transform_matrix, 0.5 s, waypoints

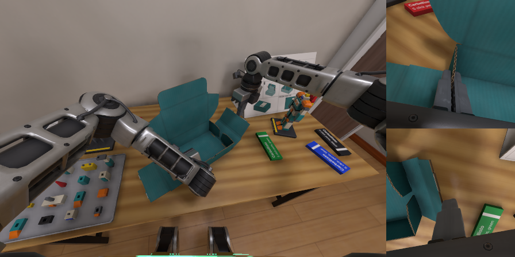R 552 -206 887, 1 0 -100, 57 -82 0, 0. L 391 79 813, 71 48 -51, 56 -83 1, 2. Base. Head 0 48. Camera 118 0 1263, 67 0 -74, 0 -100 0
right matrix: 0.822 0.570 0.006 0.552 0.570 -0.822 0.001 -0.206 0.006 0.002 -1.000 0.887; gripper: 0.000
left matrix: 0.416 0.564 0.713 0.391 0.291 -0.826 0.484 0.079 0.862 0.006 -0.508 0.813; gripper: 0.002
base: 0.000 0.000 0.000
head: 0.002 0.838

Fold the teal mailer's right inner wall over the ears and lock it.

right matrix: 0.822 0.570 0.003 0.585 0.570 -0.822 0.004 -0.252 0.004 -0.002 -1.000 0.829
left matrix: 0.404 0.562 0.722 0.390 0.271 -0.827 0.493 0.080 0.874 -0.004 -0.486 0.808; gripper: 0.000
